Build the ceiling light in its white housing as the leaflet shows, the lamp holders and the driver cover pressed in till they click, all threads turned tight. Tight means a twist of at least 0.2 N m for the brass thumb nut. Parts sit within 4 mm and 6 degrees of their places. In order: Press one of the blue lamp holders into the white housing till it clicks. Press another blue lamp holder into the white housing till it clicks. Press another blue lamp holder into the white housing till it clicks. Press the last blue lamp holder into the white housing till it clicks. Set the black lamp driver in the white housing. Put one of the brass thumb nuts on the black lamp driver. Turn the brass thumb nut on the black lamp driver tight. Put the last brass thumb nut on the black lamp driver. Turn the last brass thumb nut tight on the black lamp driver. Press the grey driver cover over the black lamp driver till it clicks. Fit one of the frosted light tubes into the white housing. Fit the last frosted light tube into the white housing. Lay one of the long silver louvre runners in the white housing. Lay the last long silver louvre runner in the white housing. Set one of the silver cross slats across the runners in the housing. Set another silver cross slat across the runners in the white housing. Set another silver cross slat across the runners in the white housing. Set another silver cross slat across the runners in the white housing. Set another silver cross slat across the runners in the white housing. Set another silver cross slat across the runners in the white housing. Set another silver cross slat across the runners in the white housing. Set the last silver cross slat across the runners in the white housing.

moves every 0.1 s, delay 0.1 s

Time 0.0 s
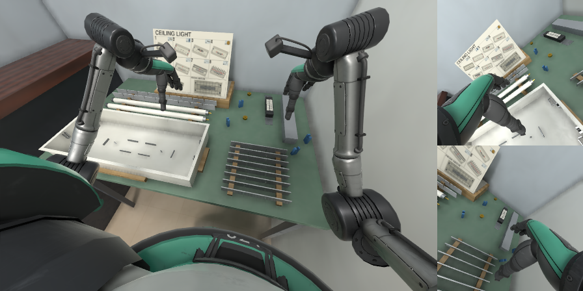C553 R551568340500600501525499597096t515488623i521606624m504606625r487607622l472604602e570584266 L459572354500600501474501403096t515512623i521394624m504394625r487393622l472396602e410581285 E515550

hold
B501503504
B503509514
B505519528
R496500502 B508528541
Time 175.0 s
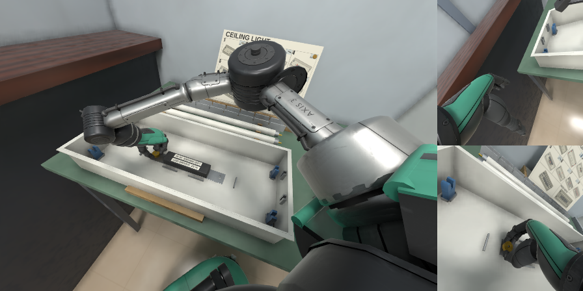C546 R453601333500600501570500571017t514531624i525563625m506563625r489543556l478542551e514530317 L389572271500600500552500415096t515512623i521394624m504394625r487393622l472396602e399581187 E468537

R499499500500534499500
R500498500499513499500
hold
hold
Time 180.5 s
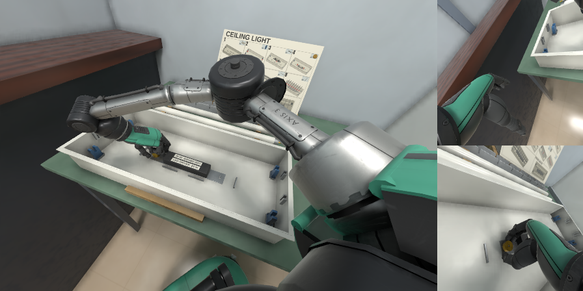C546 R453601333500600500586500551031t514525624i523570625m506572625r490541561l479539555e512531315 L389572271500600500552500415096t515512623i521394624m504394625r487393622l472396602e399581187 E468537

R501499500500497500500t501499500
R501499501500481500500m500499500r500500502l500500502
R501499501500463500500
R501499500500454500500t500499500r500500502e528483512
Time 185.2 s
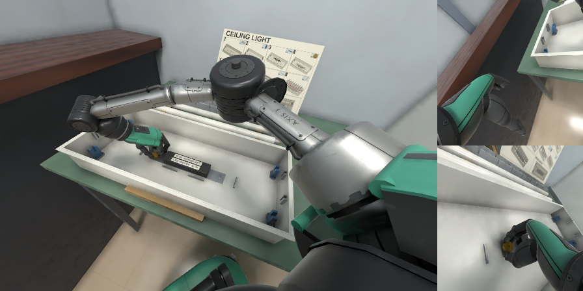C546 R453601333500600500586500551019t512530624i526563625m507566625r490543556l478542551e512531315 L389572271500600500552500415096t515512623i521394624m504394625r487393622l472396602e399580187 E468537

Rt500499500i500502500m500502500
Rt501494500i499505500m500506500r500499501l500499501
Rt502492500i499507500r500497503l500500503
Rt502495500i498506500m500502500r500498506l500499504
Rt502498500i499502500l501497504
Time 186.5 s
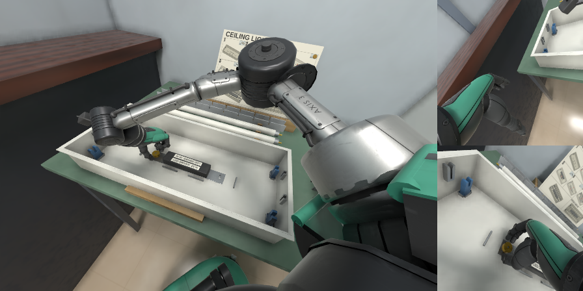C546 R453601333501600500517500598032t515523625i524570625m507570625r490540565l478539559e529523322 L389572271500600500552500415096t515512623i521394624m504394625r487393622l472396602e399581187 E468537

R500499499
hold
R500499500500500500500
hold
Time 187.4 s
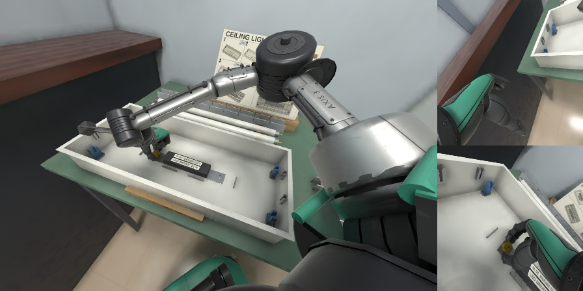C546 R453601333500600500501500600026t515526625i524568625m507567625r490540566l478539560e532523323 L389572271500600500552500415096t515512623i521394624m504394625r487393622l472396602e399581187 E468537

Rt500505500i500495500m500497500
Rt501508498i499498499m499495498
R500500499500502500500t503524491i498490496m499486494r500501498l500500498
R500500499500509500500t504534484i497484493m499481491r500500497l501500497
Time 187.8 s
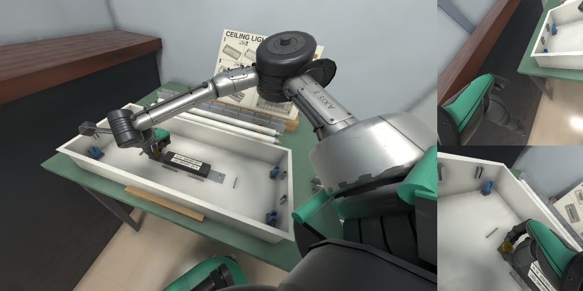C546 R453601333500600500501500600019t515530625i524563625m506564626r490540566l478539559e532523323 L389572271500600500552500415096t515512623i521394624m504394625r487393622l472396602e399581187 E468537

R500500500500516500500t503526489i498487495m499485493r500500497e485501496
R500500500500519500500t503527489i497486495m499483493r500500497l501501497
R500499500500520500500t504528488i497486495m499482492r500500497
R500499500500521500500t506530487i497485495m499482492r500500497l500500498
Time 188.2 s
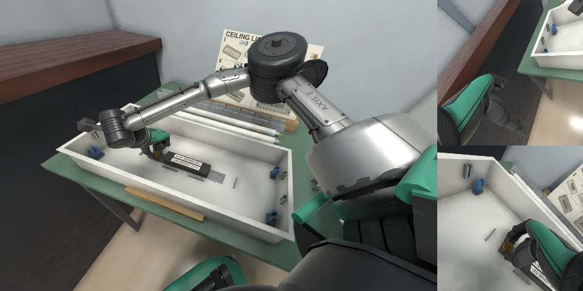C546 R453601333500600500523500597016t512532624i524561625m507563625r490540562l479540556e526524321 L389572271500600500552500415096t515512623i521394624m504394625r487393622l472396602e399581187 E468537

R501499500500520499500t509533485i497484494m498480491r500500497l500500498
R501499499500512499500t511535484i497484494m498479490l500500498
R501499499500505500500t512533485i497485494r500501497l500501498
Rt512530487i496487495m500482492l500501498
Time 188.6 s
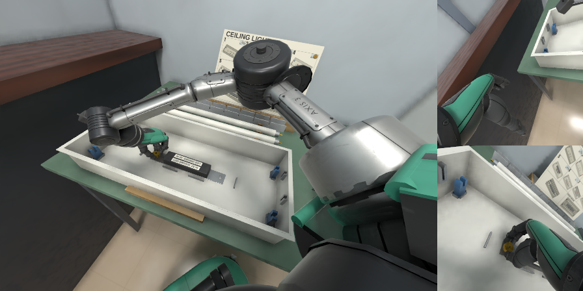C546 R453601333500600500543499590014t509532623i525560625m506563625r490540559l479540553e522526320 L389572271500600500552500415096t515512623i521394624m504394625r487393622l472396602e399581187 E468537

Rt512528489i496488496m499483493
R501499499500501500500t512525491i496489496m499484493r500501499l500501499
R502499499500508500500t513523492i497490496m499485493
R502499499500516500500t512521493m500486494r499501499
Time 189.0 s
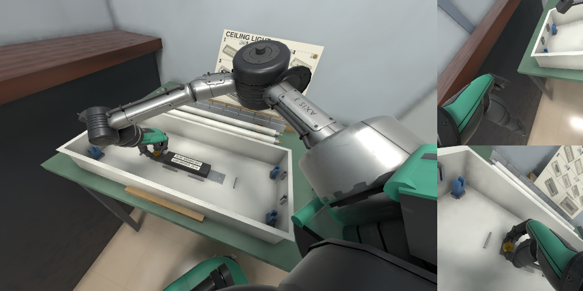C546 R453601333500600501545499589015t510532624i525561625m506563626r490541557l478541551e521527320 L389572271500600500552500415096t515512623i521394624m504394625r487393622l472396602e399581187 E468537

R502499499500520500500t512520493i497491496m500487494r499501499e487505495
R501499499500521500500
R501499499500521500500t512522492i497489496m499486494
R501499500500521500500t513526490i496486495m498485493r500501500
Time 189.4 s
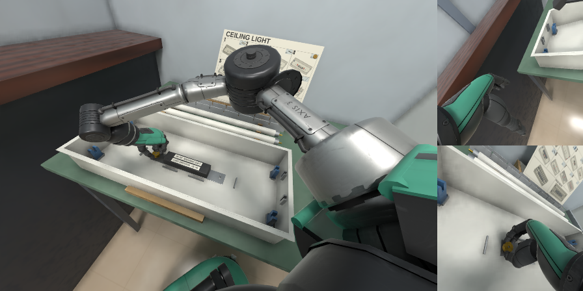C546 R454601333500600500568500574016t511531624i525562625m507562625r490542556l478542551e516529318 L389572271500600500552500415096t515512623i521394624m504394625r487393622l472396602e399581187 E468537

R499499501500521500500t513530488i496484495m498484493
R499499501500520500500t513530487i496484494
R499499501500513500500t514530488m500487494
Rt515527489m500489495
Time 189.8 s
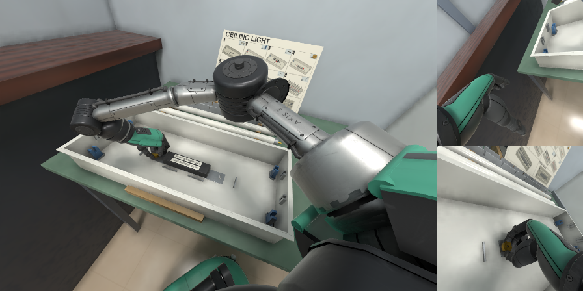C546 R454601333500600500585500552013t510533623i524563625m505559624r490543556l478542551e513533316 L389572271500600500552500415096t515512623i521394624m504394625r487393622l472396602e399581187 E468537

Rt516526490i497485495m500490496
R499499501500501501500t517524491i497486495m500491496
Rt517522492i497487496m500492497
Rt516520493i497487496m500493497
Rt512514496i498491497m500495498
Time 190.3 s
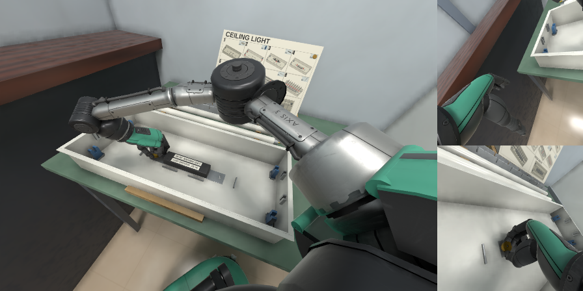C546 R454601332500600500586500551014t510532624i524563626m506560625r490543556l478542551e512533316 L389572271500600500552500415096t515512623i521394624m504394625r487393622l472396602e399581187 E468537

Rt504505499i499496499m500498499
Rt500499500i500500499m500501500
Rt500499500i500501500
Rt501498500i500502500m500501500
Rt501498500i500502500m500502500
Rt502494500i500505500m500506500r500499501l500499501
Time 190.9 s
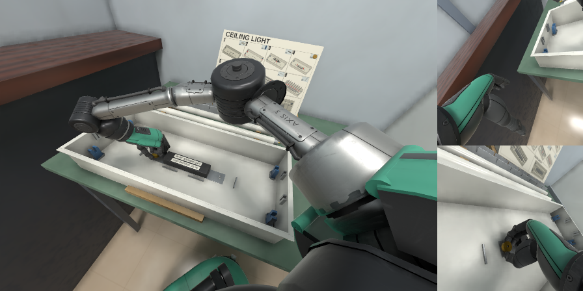C546 R454601333500600500587500550019t509529624i524566626m505562625r490543556l478542551e513533316 L389572271500600500552500415096t515512623i521394624m504394625r487393622l472396602e399581187 E468537

Rt504493500i499507500m501510500r500500503l500500503
Rt504495501i499504500m501509500r500499504l500499504
Ri500501500m501504500r500497505l501497504
R500499500500497500500t502500500i500499500m500499500r500497504l501498504
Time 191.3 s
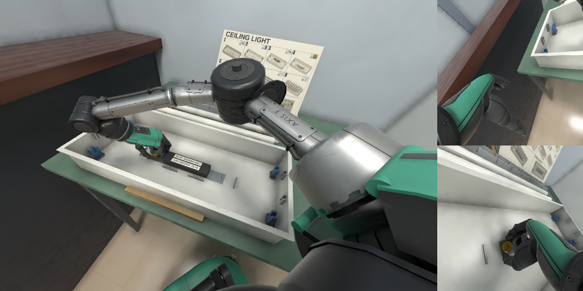C546 R453601333500600500587500550034t513523624i523571626m506572625r490542560l478541554e513533316 L389572271500600500552500415096t515512623i521394624m504394625r487393622l472396602e399581187 E468537

R500499501500481500500i500499500m500498500r500498504l501499504e508489504
R501499501500463500500r500500502
R501499500500454500500r500500502
R501499500500453500500e530482511
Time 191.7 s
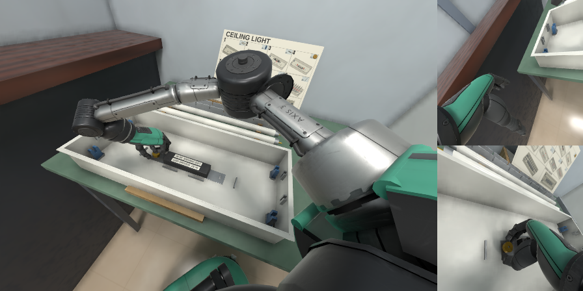C546 R453601333500600500564500577032t515523624i524570626m506570625r490540564l479539559e519528319 L389572271500600500552500415096t515512623i521394624m504394625r487393622l472396602e399581187 E468537

R501499500499453500500r500501502l500500501
R500499499499456500500
R500499499500472501500
hold
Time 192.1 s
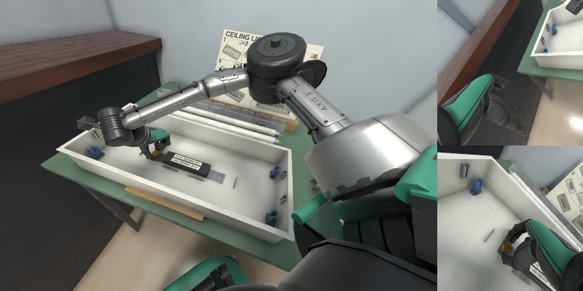C546 R453600333501600500505500600032t515523624i524570626m506570625r490540566l478539560e531523323 L389572271500600500552500415096t515512623i521394624m504394625r487393622l472396602e399581187 E468537

R500500500500499500500
hold
hold
hold
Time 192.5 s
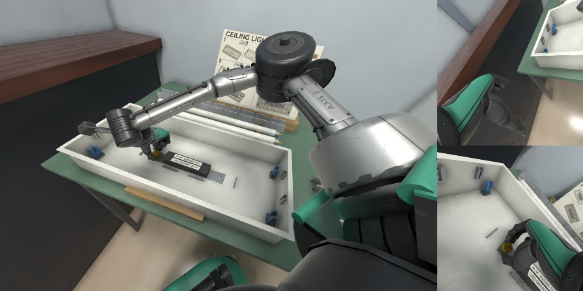C546 R453601333500600500501500600032t515523624i524570626m506570625r490540566l478539560e532523323 L389572271500600500552500415096t515512623i521394624m504394625r487393622l472396602e399581187 E468537

Rt500502500i500497500m500497500
R500500499t500507500i500491500m500492500
R500501499t501503500i500499500m500498500
Rt501511497i499494498m500495498r500500498l501500499
Rt503525491i498488496m499488495r500500497l501500497
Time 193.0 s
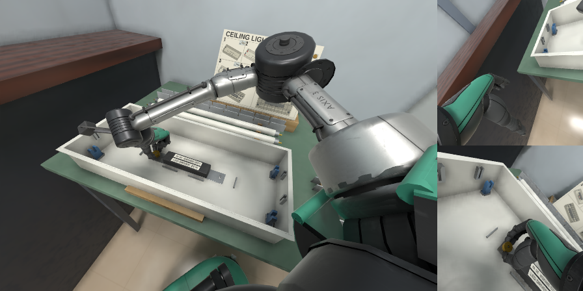C546 R453601333500600500502500600023t515528624i524566626m506565625r490540566l478539560e532523323 L389572271500600500552500415096t515512623i521394624m504394625r487393622l472396602e399581187 E468537

R500500500500501500500t505539482i498479492m499481491
R500499500500508500500t505539481i498480492m499481491r500500497l501500497
R500499500500516500500m499481491r500500497l501500497e488502497
R500499500500520500500i496481493
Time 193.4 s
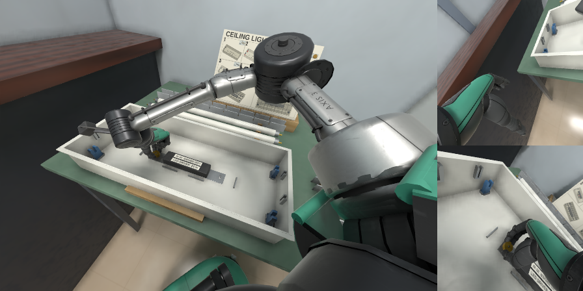C546 R453601333500600500509500600016t516532623i525562624m506563624r490540562l479539556e529524322 L389572271500600500552500415096t515512623i521394624m504394625r487393622l472396602e399581187 E468537

R500499500500520500500t504532486i496485495m499483493r500500497l500500498
R501500500500520500500t505531486i497487495l500500498
R501500499500519500500t508534484i497485494m499481491r500501497l500500498e485503495
R502500499500513500500t510536482i497485494m499480490l500501498
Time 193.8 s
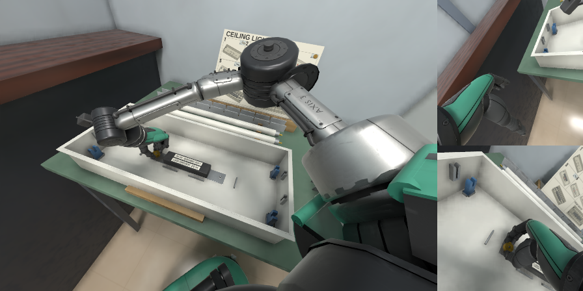C546 R453601333500600500537500593016t511532623i524560624m506564625r490540559l479539554e523526320 L389572271500600500552500415096t515512623i521394624m504394625r487393622l472396602e399581187 E468537

Rt510535483r500501498
Rt511533484m501482491l500501499
hold
R501499499500502500500t511532486i497486495m499482492r499501499l500501499
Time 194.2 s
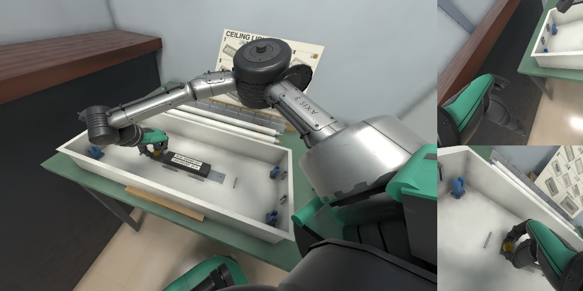C546 R453601333500600500544500590015t511532623i524561625m507564625r490541557l479540552e522525320 L389572271500600500552500415096t515512623i521394624m504394625r487393622l472396602e399581187 E468537

R501499499500509500500
R501499500500516499500
R502499500500520499500t512530487m501484492r500502499l500501500
R502499500500521500500t513528487
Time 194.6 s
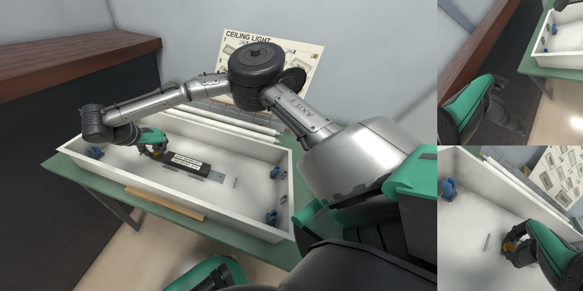C546 R453601333500600500560500580014t510533623i525560625m505564625r490542556l478541551e519528319 L389572271500600500552500415096t515512623i521394624m504394625r487393622l472396602e399581187 E468537

R502499499500521500500t514528488i497488495
R502499499500521500500t514527488
R502500499500521500500t515527489e489505494
R502499499500520500500m498484493
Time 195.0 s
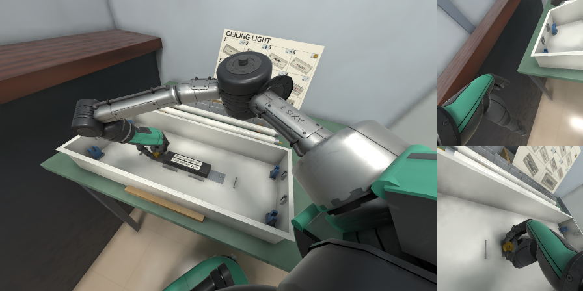C546 R453601333500600500580500560014t509533623i525560624m507565625r490543556l478542551e514531316 L389572271500600500552500415096t515512623i521394624m504394625r487393622l472396602e399581187 E468537

R502499499500513500500t516527489
hold
Rt517527488
hold
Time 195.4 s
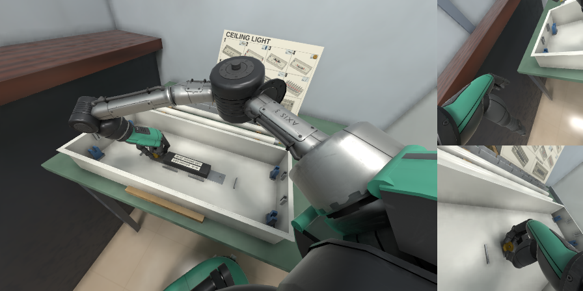C546 R453601333499600500586500551014t510533623i525559624m506564625r490543556l478542551e512532315 L389572271500600500552500415096t515512623i521394624m504394625r487393622l472396602e399581187 E468537

Rt514522492i497491497m500487495
Rt505507498i499497499m500495498
Rt499500500i500501500m500501500
Rt500499500i500501500
Rt500499500i500502500m500502500
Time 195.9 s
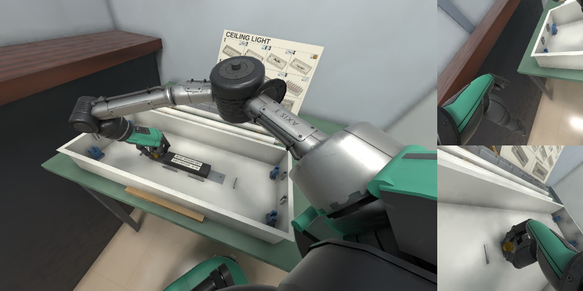C546 R453601333500600500586500551018t509530623i526562625m506566625r490543556l478542551e512532316 L389572271500600500552500415096t515512623i521394624m504394625r487393622l472396602e399581187 E468537

Rt501498500i499502500m500502500
R501500499500501500500t501494500i499505500m500506500r500499501l500499501
Rt504492500i498507500r500499502l500500503
Rt504495501m500502500r500499505l500499504
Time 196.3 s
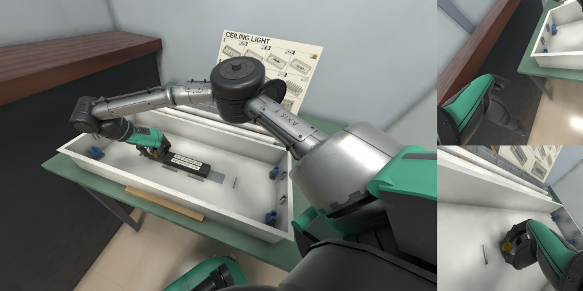C546 R453601333500600500587500550029t511525623i525567625m506571625r490543557l478541552e512532316 L389572271500600500552500415096t515512623i521394624m504394625r487393622l472396602e399581187 E468537

Rt504498501r500497505l501498506
R500499500r500498506
R500498500r500499505l501500502
R500497500l500500502
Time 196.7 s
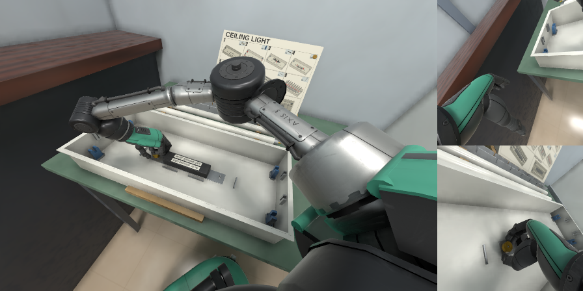C546 R453601333500600500587500550033t514523624i524570625m506571625r490540564l478540558e512532316 L389572271500600500552500415096t515512623i521394624m504394625r487393622l472396602e399581187 E468537

R500497500r500500502
R500495500
R500490500l501499501
R500483500
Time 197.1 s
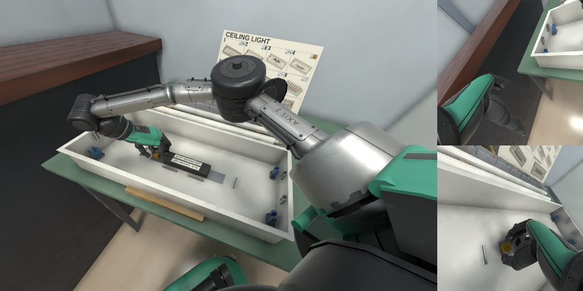C546 R453599333500600500587500550032t515523624i524570625m506571625r490540566l478539559e513531316 L389572271500600500552500415096t515512623i521394624m504394625r487393622l472396602e399581187 E468537

R500473500e502483500
R500465500e501471497
R500461500e501465494
R500461500e501468493
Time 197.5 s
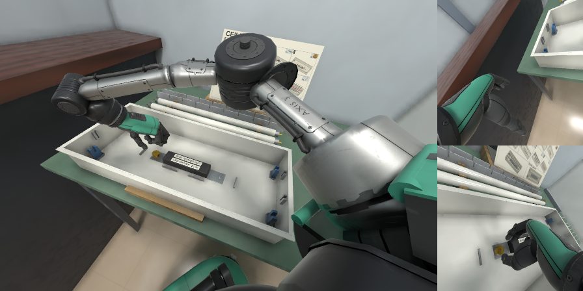C546 R453585333499600501587500550032t515523624i524570625m506571625r490540566l479539560e513520315 L389572271500600500552500415096t515512623i521394624m504394625r487393622l472396602e399581187 E468537

R501470500e501479495
R500481500e500487496
R500490501
hold
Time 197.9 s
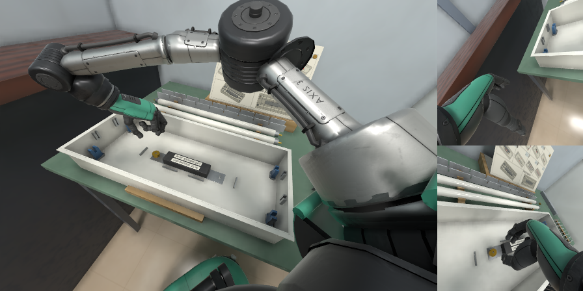C546 R453576333499600500587500550032t515523624i524570625m506571625r490540566l479539560e514514313 L389572271500600500552500415096t515512623i521394624m504394625r487393622l472396602e399581187 E468537

hold
hold
B499500499
B490501489
B475504472
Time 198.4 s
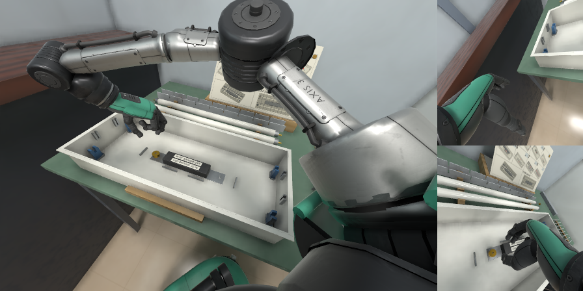C546 R454577333500600500587500550032t515523624i524570625m506570625r490540566l479539560e514514312 L389572271500600500552500415096t515512623i521394624m504394625r487393622l472396602e400581186 E468537

R503498497500500500500 B462507457
B456508450
B459507454
B471505467
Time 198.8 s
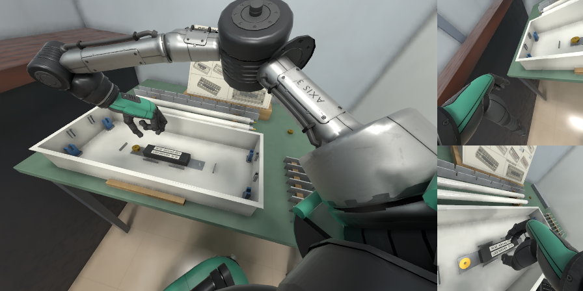C545 R453576333500600500587500550032t515523624i524570625m506570625r490540566l479539560e513514314 L389572272499600501552501415096t515512623i521394624m504394625r487393622l472396602e398581188 E468537

hold
hold
hold
hold
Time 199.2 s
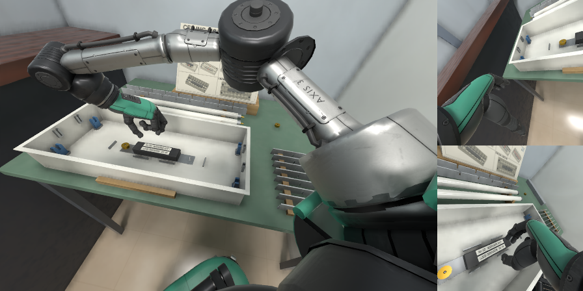C546 R454577333500600500587500550032t515523624i524570625m506570625r490540566l479539560e514514312 L389573271500600500552500415096t515512623i521394624m504394625r487393622l472396602e400581186 E468537

hold
hold
R499500500
hold
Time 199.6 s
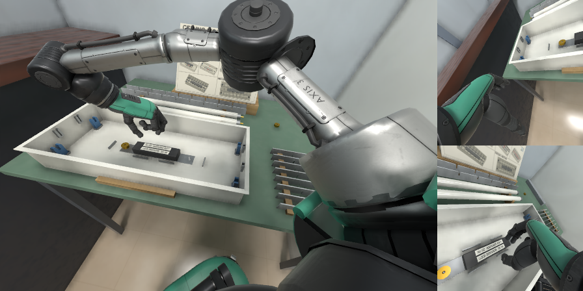C546 R453576333500600500587500550032t515523624i524570625m506570625r490540566l479539560e513514313 L389572271500600500552500415096t515512623i521394624m504394625r487393622l472396602e399581187 E468537

hold
hold
hold
E510495
